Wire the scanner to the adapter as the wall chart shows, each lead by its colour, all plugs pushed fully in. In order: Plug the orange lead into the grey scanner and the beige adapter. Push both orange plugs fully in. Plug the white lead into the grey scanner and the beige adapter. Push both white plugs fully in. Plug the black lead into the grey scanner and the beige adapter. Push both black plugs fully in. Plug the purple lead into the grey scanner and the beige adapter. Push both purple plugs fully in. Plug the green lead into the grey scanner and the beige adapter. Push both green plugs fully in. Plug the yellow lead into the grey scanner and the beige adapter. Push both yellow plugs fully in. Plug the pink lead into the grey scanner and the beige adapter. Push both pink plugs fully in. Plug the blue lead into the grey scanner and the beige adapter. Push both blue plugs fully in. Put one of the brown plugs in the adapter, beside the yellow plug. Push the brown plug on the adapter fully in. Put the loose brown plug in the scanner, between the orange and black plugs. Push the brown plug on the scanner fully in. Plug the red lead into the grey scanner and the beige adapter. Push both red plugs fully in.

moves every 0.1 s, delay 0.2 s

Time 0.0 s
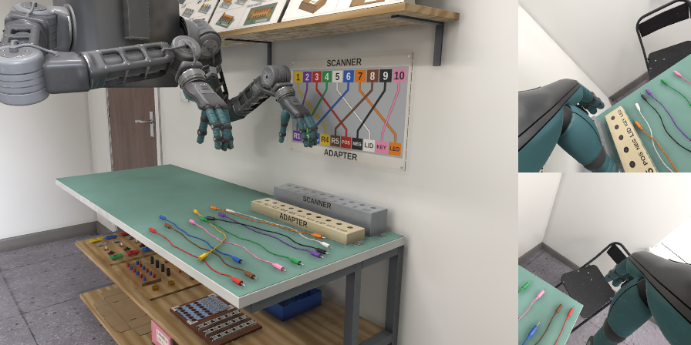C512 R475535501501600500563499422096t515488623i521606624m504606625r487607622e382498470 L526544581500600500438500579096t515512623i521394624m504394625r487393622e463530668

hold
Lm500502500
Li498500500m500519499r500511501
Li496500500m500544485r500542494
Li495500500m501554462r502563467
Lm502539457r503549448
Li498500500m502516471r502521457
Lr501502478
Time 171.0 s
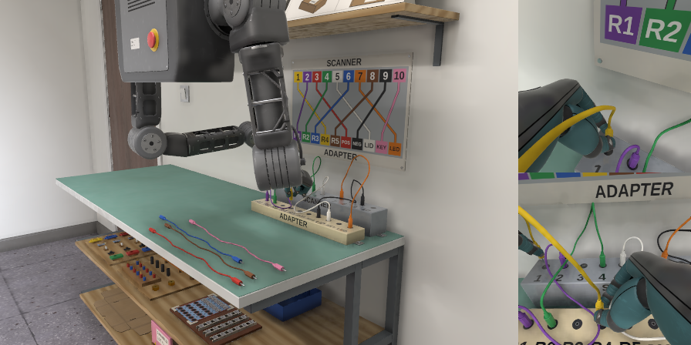C512 R526591600477582553592500540000t515536624i516558626m507544566r490542559e510543473 L526581641557582493488500401000t515463624i516441626m506456566r490458559e416544576

hold
hold
R500505499 L501503500e499500504
R500509499 L502507500e498500508
R500509499 L501507500e497499509
R500506500 L500505500e496499509
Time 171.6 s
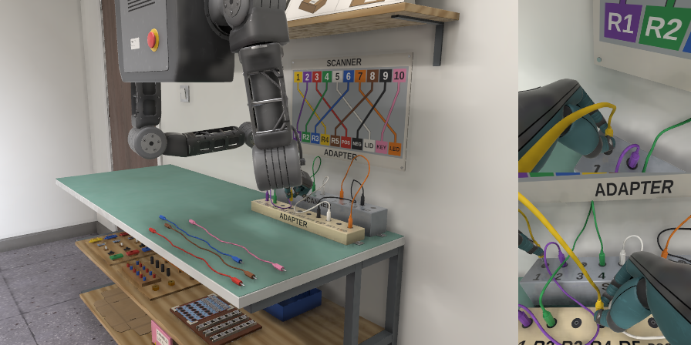C512 R526594599477582553592500540000t515536624i516558626m507544566r490542559e510543473 L527582641557582493488500401000t515463624i516441626m506456566r490458559e415544578

R500504500 L500504501e496499509
R500503500 L500503500e496499509
R501503500 L500502500e496499509
L500503500e497499508
R500501500 Le498500505
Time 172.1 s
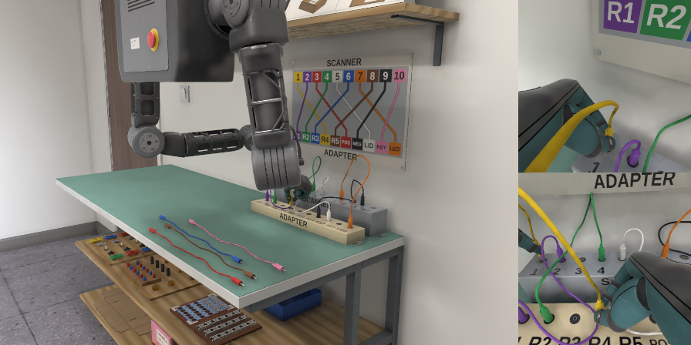C512 R526596599477582553592500540000t515536624i516558626m507544566r490542559e509543473 L527584641557582493488500401000t516463624i516441626m506456566r490458559e413544583

hold
hold
Lt499492498i501509498
Lt499493498i501507498
hold
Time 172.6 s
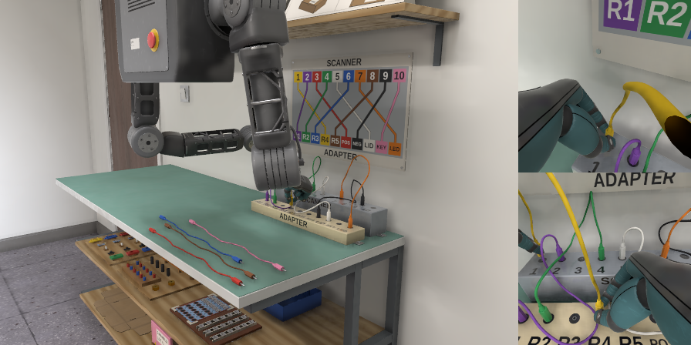C512 R526596599477582553592500540000t515536624i516558626m507544566r490542559e509543473 L527584641557582493488500401000t516463624i516441626m506456566r490458559e412544584

Lt500492497i501509497
Lt500491497i502510497m500500499r500500499
Lm500500498r500499498
Lt500494498i501507498m500500499r500500499
hold
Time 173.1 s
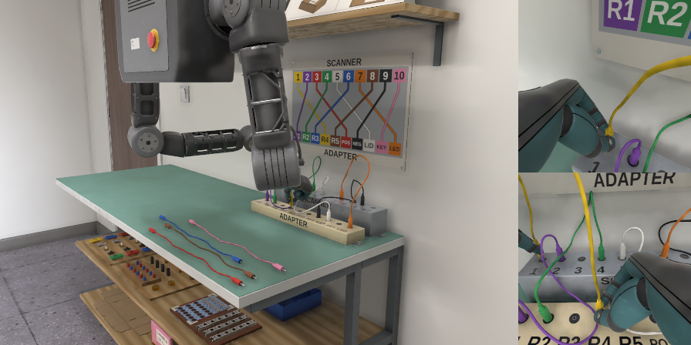C512 R526596599477582553592500540000t515536624i516558626m507544566r490542559e509543473 L527585641557582493488500401000t516462624i516441626m507456565r490458558e412544584

Lt500493498i501508498m500500501r500501501
Rt501509497i502491497 Lt500489496i502512496
R499502499m500500499r500501499 L499501500t500491497i501510497m500500499r500499500e497499506
Lr500499499e497498507
Ri501491497r500501499 Lt500491497m500499498
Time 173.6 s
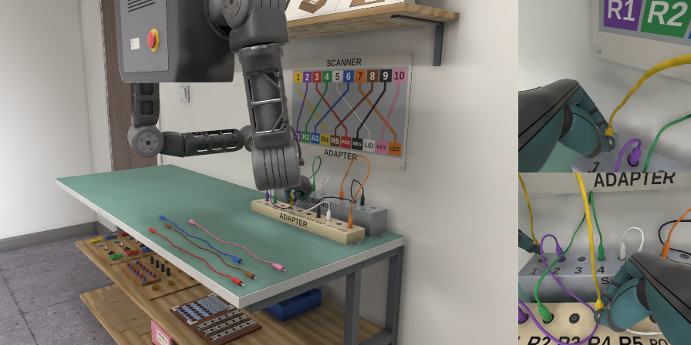C512 R526596599477582553592500540000t515536624i516558626m507544566r490542559e509543473 L527585641557582493488500401000t515462624i516441626m507456566r490458558e412544584

Rt501511497i501489496m500501498r500500499 Lt500489496i502512496r500500499
Rt501509498i501491497 Lt500491497i501509497
R500501500t501511497i501489497r500500499 Lt500490497i502511497m500500499
Rt501512496i502487496 Lt500488496i502513496r500499499
Rt501514495i502485495 Lt501486495i503515495
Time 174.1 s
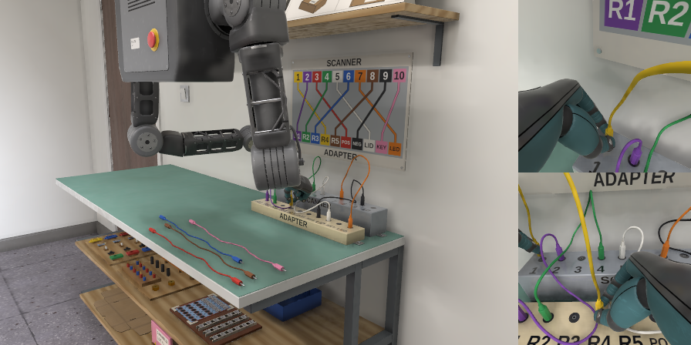C512 R526596599477582553592500540000t515537624i516558626m507545563r490543557e509543473 L527585641557582493488500401000t515462624i516441626m507455564r490457557e412543586

Rt501516494i503483494 Lt501484494i503517494
Rt501517494i503481493 L500501499t501482494i503519493e499500503
Lt501488496i502514495e498499507
L500502500t500490497i501512496
Lt501488496i502514495
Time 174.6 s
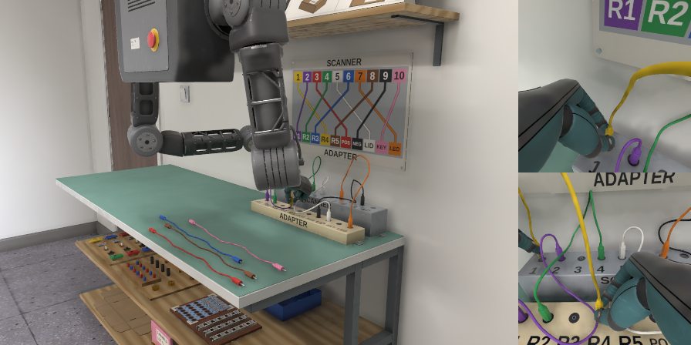C512 R526596599477582553592500540000t515537624i516558626m507545563r490543556e509543473 L527585641557582493488500401000t515462624i516441626m507455563r490456556e411543586

Lt501486495i502516495
Lt501484494i503517494
Lt501483493i503519493
hold
hold
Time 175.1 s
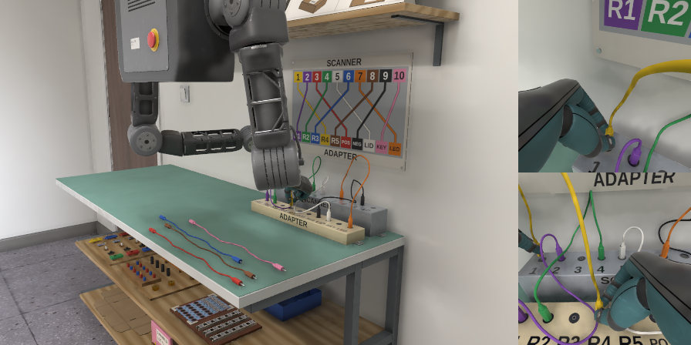C512 R526596599477582553592500540000t515537624i516558626m507545563r490543556e509543473 L527585641557582493488500401000t516462624i516441626m507455563r490456556e411543587

R499502499 L499501499502500500500
R499502499500501499500 L498502498505500500500
R498503499 L498503497504500500500
R498505499 L498504497502500500500
R499506499500500500500 L499506498
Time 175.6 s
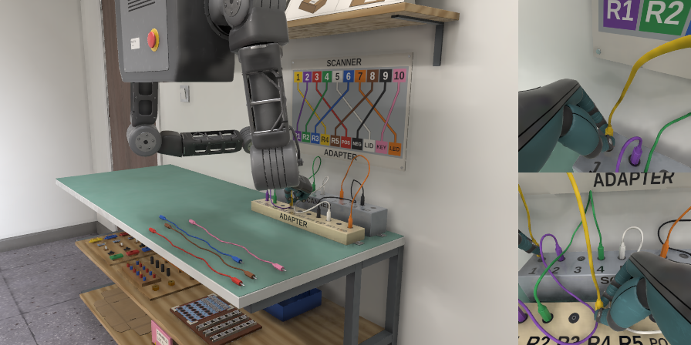C512 R526597599478582553592499540000t515537624i516558626m507545563r490543556e508543473 L526585641557582497488505401000t516462624i515441626m507455563r490456556e410543586

R499507498 L499507499
R499505499 L499506499
L499504499
R499503499 L499503499
R499501499 L499501499
